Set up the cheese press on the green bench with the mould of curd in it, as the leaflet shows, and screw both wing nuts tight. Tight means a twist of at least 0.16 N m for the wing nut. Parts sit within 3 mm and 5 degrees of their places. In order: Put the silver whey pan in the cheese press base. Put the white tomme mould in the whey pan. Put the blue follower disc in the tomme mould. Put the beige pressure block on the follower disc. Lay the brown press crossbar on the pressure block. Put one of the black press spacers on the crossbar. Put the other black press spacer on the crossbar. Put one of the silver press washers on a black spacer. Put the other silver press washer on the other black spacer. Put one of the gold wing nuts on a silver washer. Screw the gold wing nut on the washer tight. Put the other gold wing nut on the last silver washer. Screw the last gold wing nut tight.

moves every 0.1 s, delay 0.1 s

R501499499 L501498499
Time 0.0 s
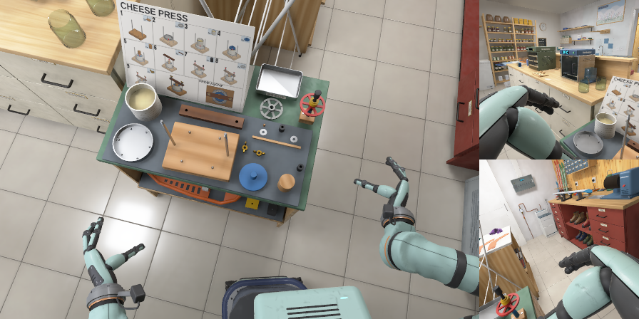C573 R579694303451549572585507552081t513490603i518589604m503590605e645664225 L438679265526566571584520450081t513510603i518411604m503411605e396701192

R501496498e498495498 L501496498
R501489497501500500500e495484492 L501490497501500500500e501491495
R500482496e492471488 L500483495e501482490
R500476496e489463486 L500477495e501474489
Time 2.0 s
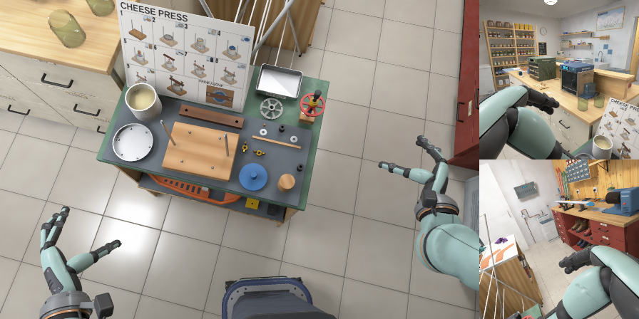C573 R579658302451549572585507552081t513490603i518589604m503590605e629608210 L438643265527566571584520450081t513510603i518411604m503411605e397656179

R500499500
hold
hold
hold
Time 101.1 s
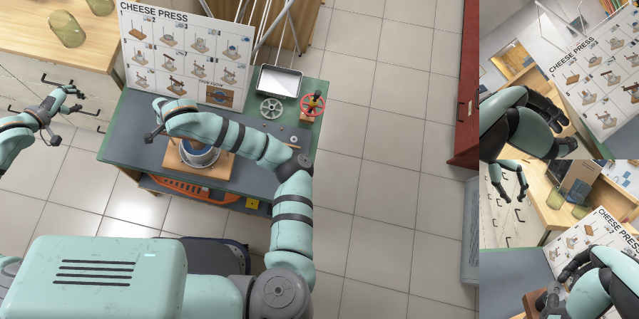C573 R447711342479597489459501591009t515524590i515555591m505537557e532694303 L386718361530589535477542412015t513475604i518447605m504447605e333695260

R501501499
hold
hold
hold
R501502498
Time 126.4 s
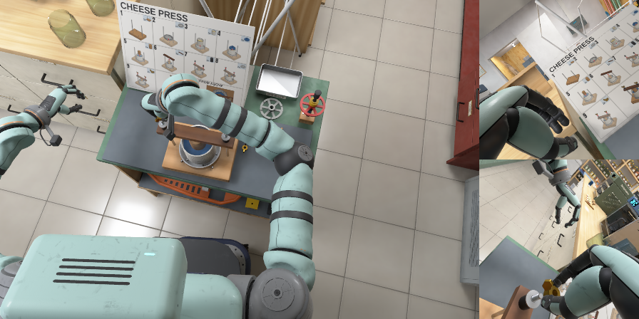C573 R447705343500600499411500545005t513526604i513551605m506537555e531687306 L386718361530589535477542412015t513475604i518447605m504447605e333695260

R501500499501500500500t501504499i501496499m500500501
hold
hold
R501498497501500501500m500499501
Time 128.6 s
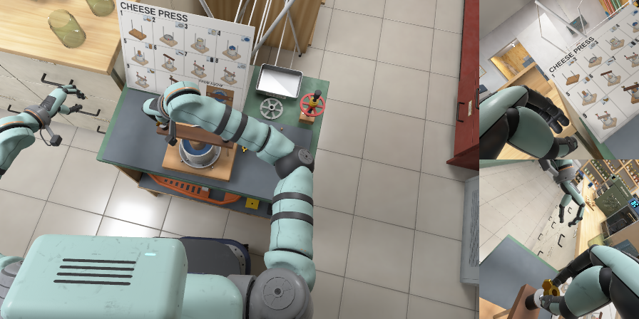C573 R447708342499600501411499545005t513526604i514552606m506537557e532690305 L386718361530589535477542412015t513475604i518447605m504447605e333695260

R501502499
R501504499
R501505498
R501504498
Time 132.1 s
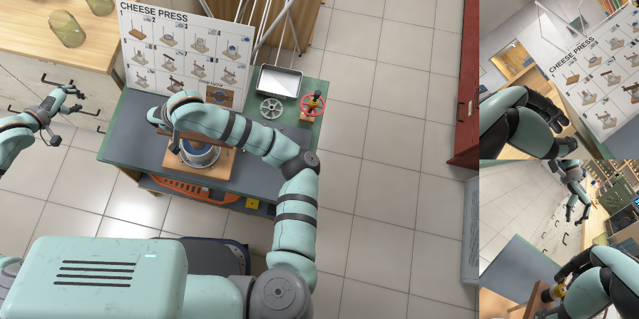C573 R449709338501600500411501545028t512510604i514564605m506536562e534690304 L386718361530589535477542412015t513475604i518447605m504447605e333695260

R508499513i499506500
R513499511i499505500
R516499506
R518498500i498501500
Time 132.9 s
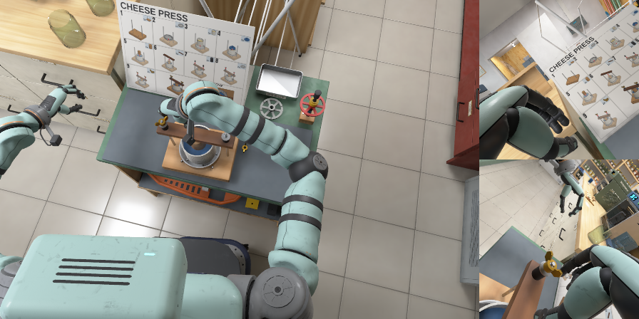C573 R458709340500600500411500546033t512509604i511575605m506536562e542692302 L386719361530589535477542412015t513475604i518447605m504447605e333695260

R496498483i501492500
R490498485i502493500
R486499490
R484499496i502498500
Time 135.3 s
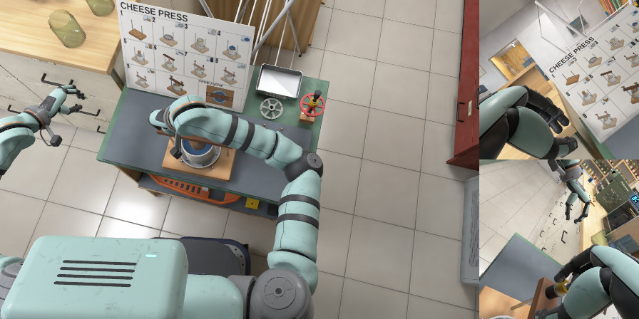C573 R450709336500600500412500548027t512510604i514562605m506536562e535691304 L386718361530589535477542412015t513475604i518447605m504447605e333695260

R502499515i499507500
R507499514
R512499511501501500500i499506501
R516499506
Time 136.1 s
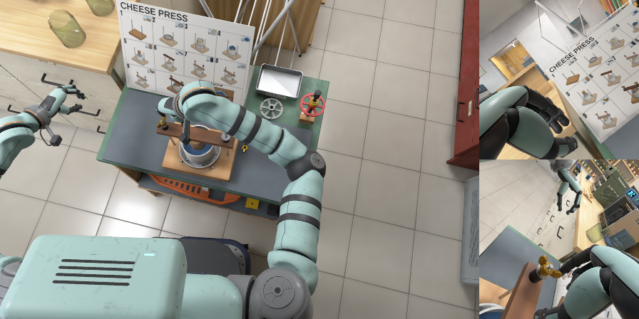C573 R457710342500600500413500549033t512510604i513575606m506536562e541691302 L386719361530589535477542412015t513475604i518447605m504447605e333695260

R503499482i500493500e504505497
R497499482i500492500
R490498486i501493499
R486498490500500500500i502495499
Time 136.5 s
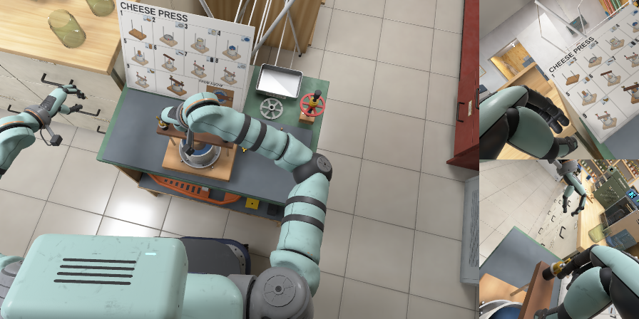C573 R457710335500600500413500549030t512509604i511568605m506536562e542692302 L386718361530589535477542412015t513475604i518447605m504447605e333695260

R484499496i502498500
R484499502i502501500
R488499508500500500500i501504501
R492499513
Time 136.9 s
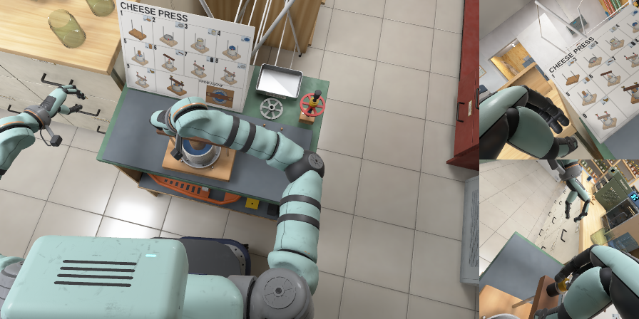C573 R450710335500600500413500550027t512510604i513562604m506536562e536691303 L386718361530589535477542412015t513475604i518447605m504447605e333695260

R498499515i500506501
R503499515i499506500
R505499510i499506500
R504499504t500503500i499498500
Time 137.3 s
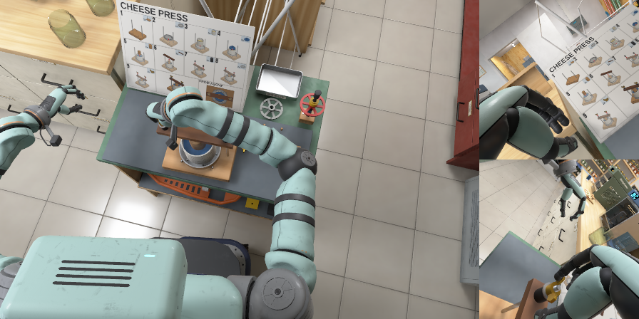C573 R450710341500600500413500549030t512510604i514568605m506536562e534691304 L386718361530589535477542412015t513475604i518447605m504447605e333695260

R498499501t500509500i499490500
R492499500t500511500i499488500
R494499499t501505500i500497500
Rt501509498i501493498m500500498
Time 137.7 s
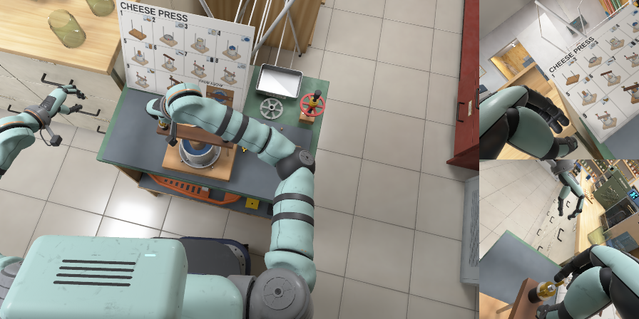C573 R448710342500600500413500550017t512518605i513560606m506536562e532690305 L386719361530589535477542412015t513475604i518447605m504447605e333695260

Rt501512497i501490497m500500497
R501499498t499500500i500499500m499500501
Rt500497501
R500499499500508500500t501501500i500499500m500501500
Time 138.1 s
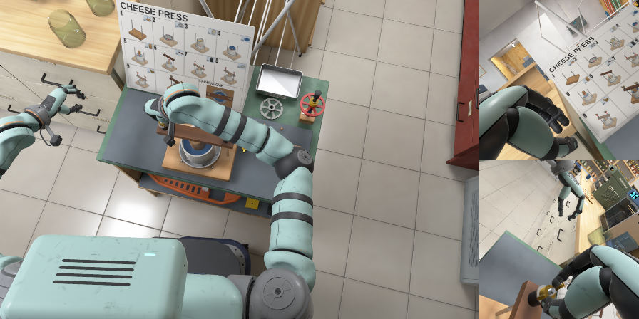C573 R448710342500600500413500550010t512524603i513555604m505536561e532690304 L386718361530589535477542412015t513475604i518447605m504447605e333695260

R501499499500525500500t501502500i500497500m500500498e498498501
R501498498500538501500m500500497
R501498498500542501500m500500497
R501498499500541500500
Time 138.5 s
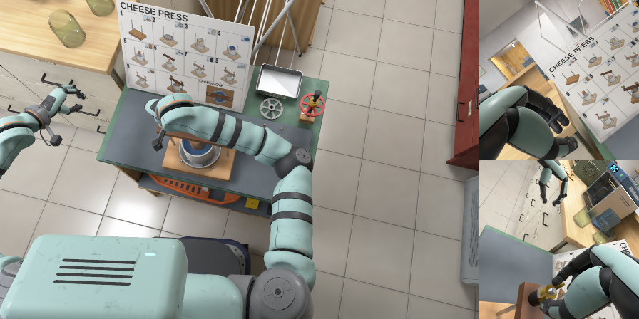C573 R447710342500600499441500580010t512523604i513555605m505536559e530687306 L386718361530589535477542412015t513475604i518447605m504447605e333695260

R500498499500538500500i500499500
R500498499501535500500t501500500
R501498499501532499500i499500500m500500501
R501498499500529499500m500500502
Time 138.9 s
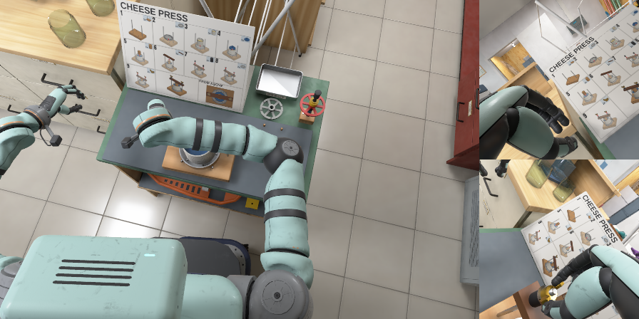C573 R447710342500600500498500600011t509522604i514555605m505537558e521680308 L386719361530589535477542412015t513475604i518447605m504447605e333695260

R501498499500526500500i499501500
R502498499500522500500m500500502e483488501
R502498499500512500500t506500501
hold
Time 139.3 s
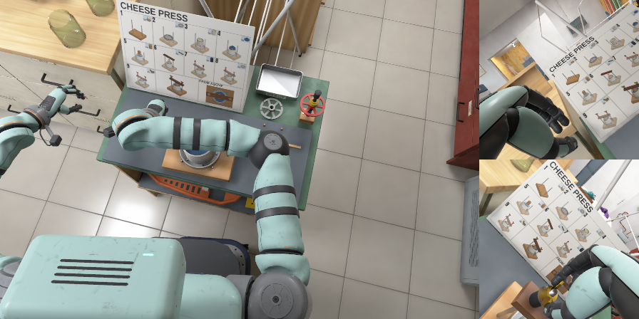C573 R447710342500600500527500596011t506522604i515555605m505536560e515675309 L386719361530589535477542412015t513475604i518447605m504447605e333695260

hold
hold
R502498498500485500500m500500501
R502497498500472500500
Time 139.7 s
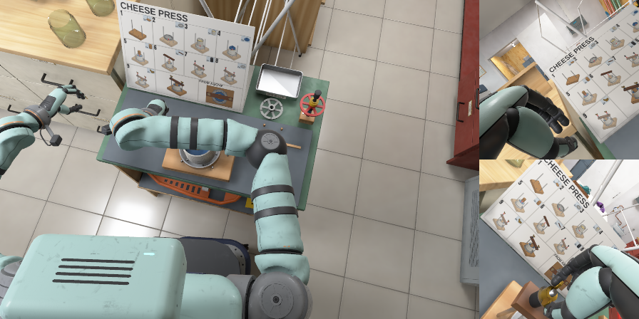C573 R447710342500600500518500598012t508522604i514556605m505536561e517677309 L386719361530589535477542412015t513475604i518447605m504447605e333695260

R502489499501480500500
R502482499
R502484499500499501500t501500500i499501500
R506489500499499501500t500499500
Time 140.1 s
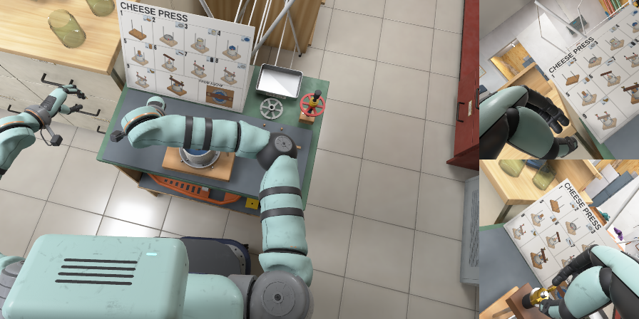C573 R448705342499600500500500600012t513522605i513557605m505536562e521678308 L386718361530589535477542412015t513475604i518447605m504447605e333695260

R520495504498496503500t500498500i500502500m500500501
R535501509498493506500i500502500
R546508511497490509500
R551513510496488510500e552534480
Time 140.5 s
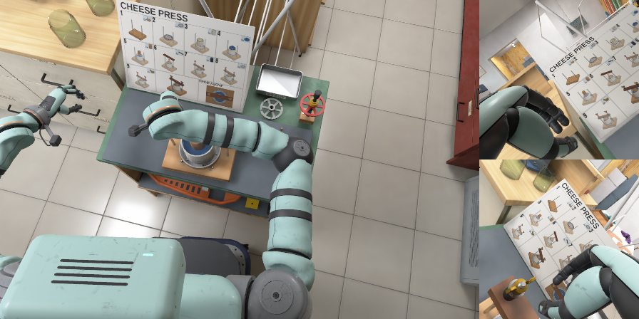C573 R463707346489599495487503599015t513520605i513559605m505536562e536684305 L386718361530589535477542412015t513475604i518447605m504447605e333695260

R551518509496488510500e548536474
R548524508497488510500
R545530507497488509500
R542534505496488509500
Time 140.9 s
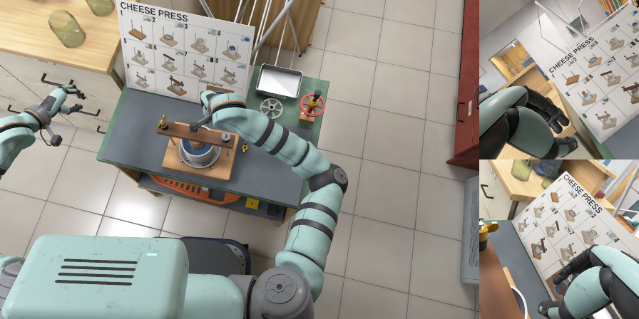C573 R481717349478597488471505595015t513520605i513559605m505536562e556699292 L386718361530589535477542412015t513475604i518447605m504447605e333695260

R540537503496488510500
R538539500496488510500
R537540496497488510500e510524472
R536541493497488509500e506523475
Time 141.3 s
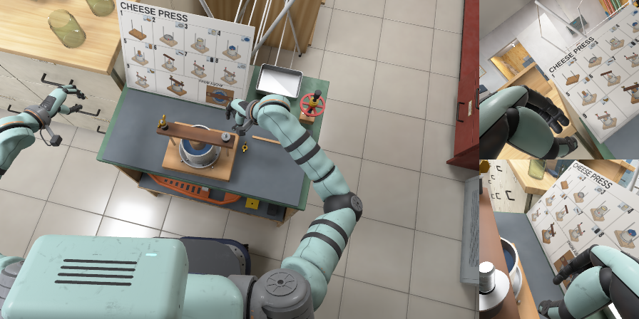C573 R498734349466591478453504588015t513520605i513559605m505536562e564710279 L386718361530589535477542412015t513475604i518447605m504447605e333695260

R533540492497488509500
R530537492497489509500
R524529493498491507500
R516521493498494504500
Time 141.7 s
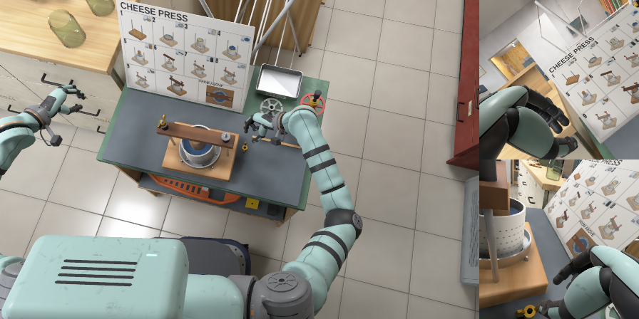C573 R511750345458585468439500579015t513520605i513559605m505536562e564717272 L386718361530589535477542412015t513475604i518447605m504447605e333695260

R506514495499497502500
R499508496500498500500
R498503497
hold
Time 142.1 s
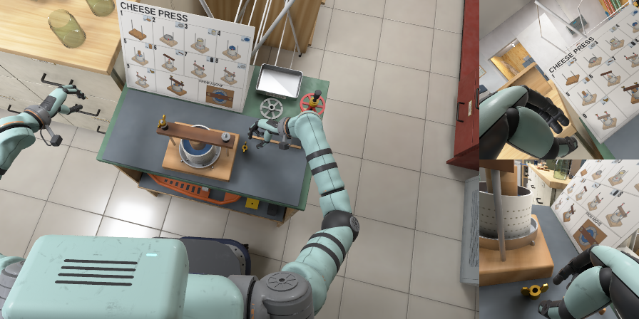C573 R512755344458584465436500577015t513520605i513559605m505536562e563718271 L386718361530589535477542412015t513475604i518447605m504447605e333695260

hold
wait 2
R494502497
R487505495
R485506495500500501500
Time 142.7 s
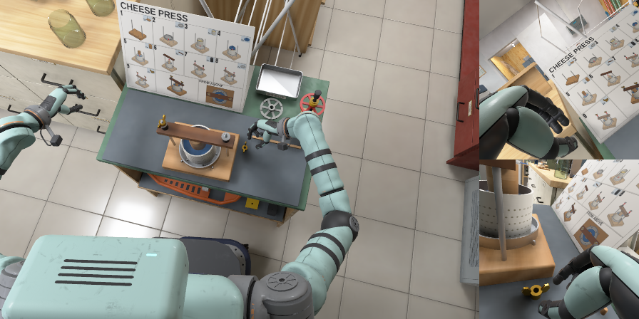C573 R509756343459584465436500577015t513520605i513559605m505536562e562719271 L386718361530589535477542412015t513475604i518447605m504447605e333695260

R487507495
R492509496
R497510498t500504500i500497500
R500510499t500506500i500495500
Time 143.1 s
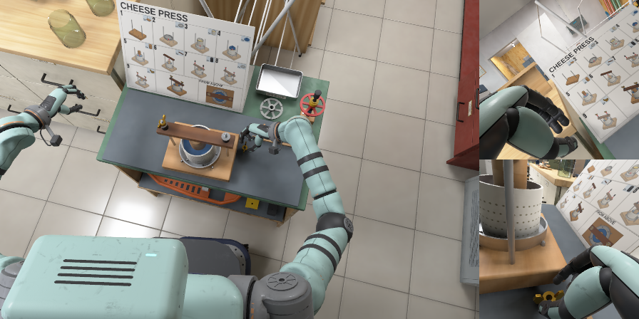C573 R505760342458584465436500577015t513520605i513559605m505536562e560722270 L386718361530589535477542412015t513475604i518447605m504447605e333695260

R500509499t500506500i500495500
Rt500505500i500495500
R501500499t500505500i500495500
Rt500502500i500499500
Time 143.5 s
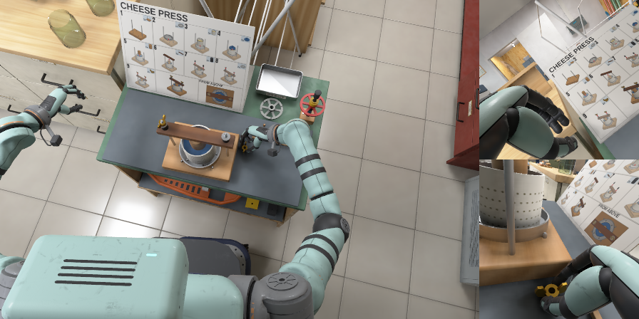C573 R505763342458584465436500577007t513526605i513554606m505536562e559723270 L386718361530589535477542412015t513475604i518447605m504447605e333695260

Rt500504498i501495498m500500499
Rt500508497i501491497m500500498
Rt500511496i501489496m500500497
Rt500509497i501492497
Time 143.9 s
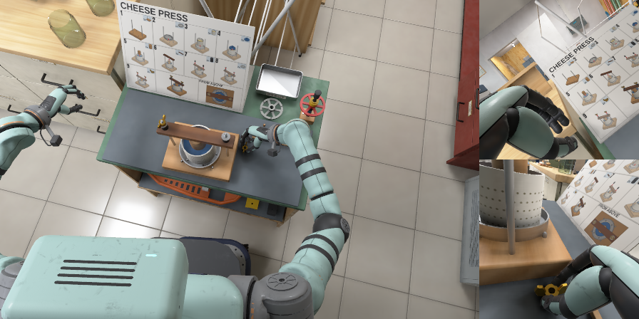C573 R505764342458584465436500577005t513527604i513552605m505537561e559723270 L386718361530589535477542412015t513475604i518447605m504447605e333695260

Rt500505499i501495499m500500497
R500497499t499504499i500497499
R500491499t499503499m500500497
R501483499t500504499
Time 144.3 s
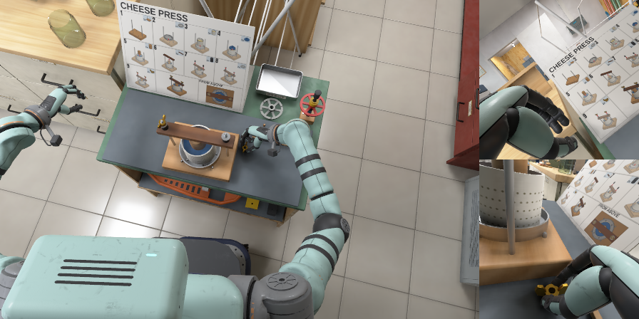C573 R505763342458584465436500577006t513527604i513552605m505537558e559722270 L386718361530589535477542412015t513475604i518447605m504447605e333695260

R502471500500501500500m500500499
R502460502501502500500
R503454503501503500500
R503451503501504501500
